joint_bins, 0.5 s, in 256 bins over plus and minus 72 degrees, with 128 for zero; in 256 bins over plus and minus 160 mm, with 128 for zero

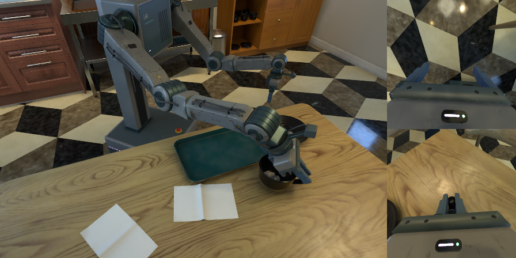R joints 68 24 36 28 -66 -27, 904 -511 812, 68 7 -73, 10 -99 0, 16. L joints 43 0 60 0 -103 0, 724 239 574, 0 0 -100, 0 -100 0, 110. Torso joints 510. Camera 789 -983 1330, -32 68 -67, 91 41 -2

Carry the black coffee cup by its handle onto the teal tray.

115 137 149 137 119 132 0 128 128 128 128 128 128 255 128
